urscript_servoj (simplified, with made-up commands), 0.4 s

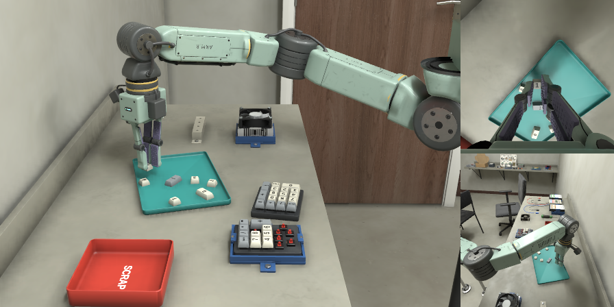R joints 30 103 -84 72 -80 99 68, 828 77 45, 1 0 -100, -41 -91 -1, 14. Torso joints 573. Base. Camera 467 1071 498, 17 -91 -39, -98 -18 -1
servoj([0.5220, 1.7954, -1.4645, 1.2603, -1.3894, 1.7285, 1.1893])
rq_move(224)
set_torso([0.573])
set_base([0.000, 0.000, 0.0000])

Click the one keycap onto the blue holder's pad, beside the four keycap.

servoj([0.7126, 1.8453, -1.3506, 1.7731, -1.4842, 1.5273, 1.4403])
rq_move(234)
set_base([0.000, 0.000, 0.0003])
